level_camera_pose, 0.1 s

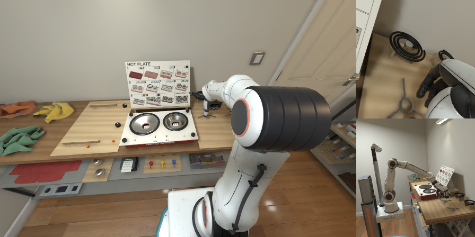R 211 574 635, 0 100 0, 45 0 89, 26, tips 23 33 154, 24 100 157, 9 62 105, -14 57 94, -30 55 85. Base. Head -5 45. Camera 621, 0 71 71, 100 0 0
R553644409500600500545500589026t500500500i500500500m500500500r500500500l500500500 B500500500 E500500

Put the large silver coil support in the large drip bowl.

R553647412500600500545499590026 E500499
